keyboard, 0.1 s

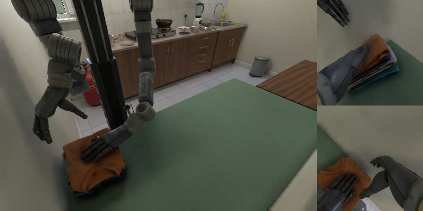R -300 332 324, 10 99 5, -65 10 -75, 96, tips 15 -13 123, 21 105 124, 4 106 126, -13 107 122, -28 105 102. L -224 529 365, -34 91 -25, 73 42 53, 27, tips 55 -104 75, 26 -141 100, 4 -150 106, -17 -142 102, -40 -123 85. Base. Camera 1354, -1 61 79, 100 2 0

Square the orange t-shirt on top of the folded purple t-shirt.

R> x1 L> a1 r7 x2 ring -1 -2 -2
